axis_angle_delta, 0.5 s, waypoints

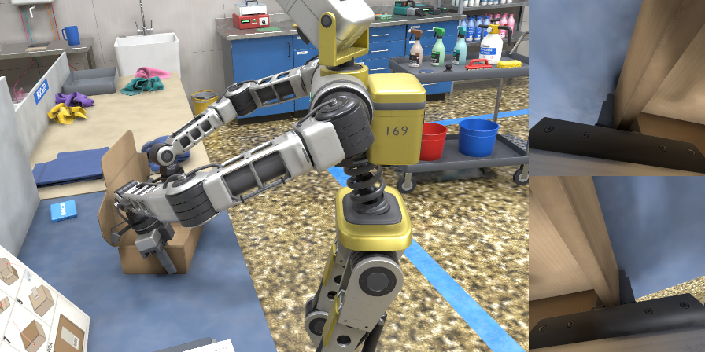R 462 -133 19, -29 -1 -96, 4 -100 -1, 9. L 452 111 21, -33 -2 -94, 5 -100 0, 13. Base. Camera 89 1034 703, 12 -90 -42, -99 -11 -5

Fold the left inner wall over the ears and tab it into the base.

right position: 0.1 0.0 -0.1; gripper: 0.7
left position: 0.2 0.0 -0.2; rotation: -0.21 -0.97 0.13 0.5
base: 0.0 0.0 0.0
